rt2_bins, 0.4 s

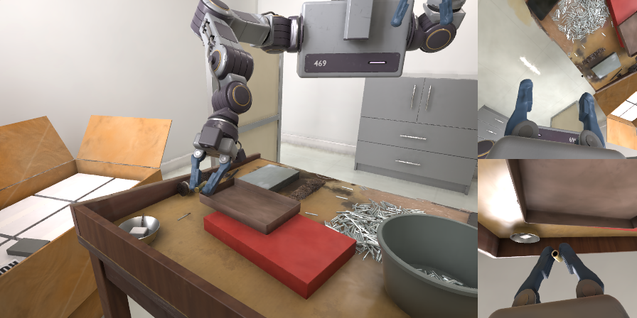R 567 -331 83, 64 -21 -74, 19 98 -11, 7. L 364 58 354, 0 0 -100, 0 -100 0, 72. Base. Camera 1018 -201 306, -93 -13 -35, -14 99 -2

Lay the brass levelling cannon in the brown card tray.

0 110 163 118 150 176 141 255 128 128 128 128 128 128 0 128 128 128
